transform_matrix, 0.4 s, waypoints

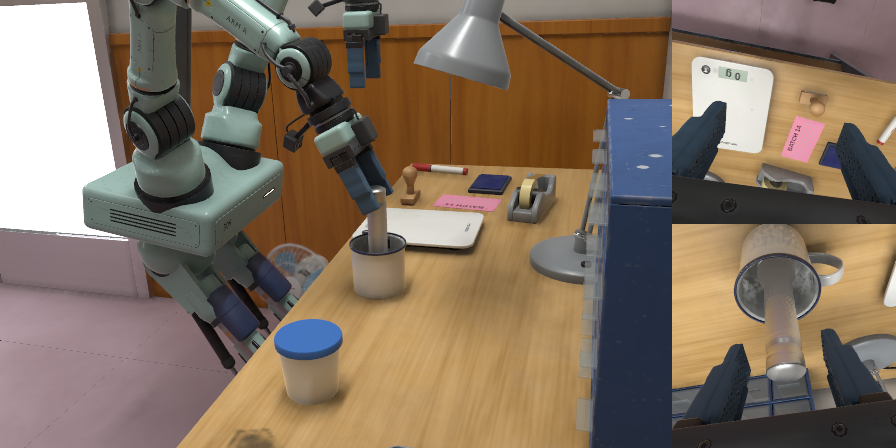R 410 -350 154, 45 0 -89, 1 100 0, 62. L 297 -9 276, 0 0 -100, 0 100 0, 94. Camera 709 -1337 504, -32 88 -35, 94 32 -6
right matrix: -0.893 0.010 0.450 0.410 0.009 1.000 -0.005 -0.350 -0.450 0.000 -0.893 0.154; gripper: 0.062
left matrix: -1.000 0.000 0.000 0.297 0.000 1.000 0.000 -0.009 0.000 0.000 -1.000 0.276; gripper: 0.094

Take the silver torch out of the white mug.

right matrix: -0.897 0.014 0.442 0.410 0.012 1.000 -0.009 -0.350 -0.442 -0.003 -0.897 0.153; gripper: 0.026
